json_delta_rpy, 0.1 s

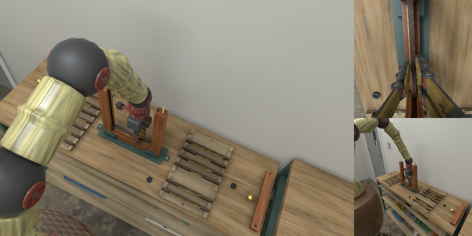R 581 3 66, -1 0 -100, 100 1 -1, 10. Base. Camera 72 -278 1103, 54 15 -83, 42 -90 12

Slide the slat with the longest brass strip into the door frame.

{"arm": {"position": {"x": -0.2, "y": 0.0, "z": -0.5}, "grip": 0.21}}
